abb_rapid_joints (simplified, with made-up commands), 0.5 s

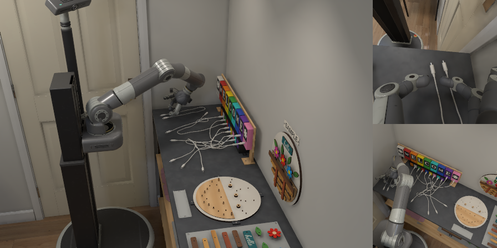R joints -13 62 35 72 -33 95 -79, 465 391 896, -60 9 -80, 1 99 10, 20, tips 0 -23 158, 30 125 157, 0 21 160, -30 125 157. Torso joints 764. Base. Camera 215 -1890 2144, 13 85 -50, 99 -16 -1
MoveAbsJ [-12.9,62.1,34.9,71.8,-32.5,94.6,-79.4], v10, fine, tool0;
g_MoveTo 20.1;
Set_thumb [0.0,-22.9,157.8];
Set_index [30.3,125.1,156.7];
Set_middle [0.0,20.5,160.0];
Set_ring [-30.3,125.1,156.7];
Set_torso [764.3];
Set_base [0.0,0.0,0.0];

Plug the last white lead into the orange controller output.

MoveAbsJ [-14.3,64.5,34.6,73.5,-33.7,91.7,-80.9], v100, fine, tool0;
g_MoveTo 20.4;
Set_thumb [0.0,-22.8,157.9];
Set_middle [0.0,20.6,159.9];
Set_ring [-30.3,125.0,156.7];
